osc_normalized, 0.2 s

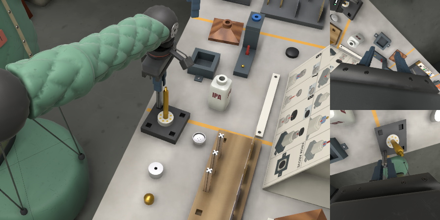R 612 -7 917, 0 -1 -100, -11 -99 1, 13. L 643 185 1041, 0 0 -100, -44 90 0, 56. Camera 886 -811 1873, -19 59 -78, 95 31 0

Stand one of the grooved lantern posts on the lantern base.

[0.001, 0.001, -0.029, 0.000, 0.000, 0.000, 1.00, 0.000, 0.000, 0.000, 0.000, 0.000, 0.000, -0.02]
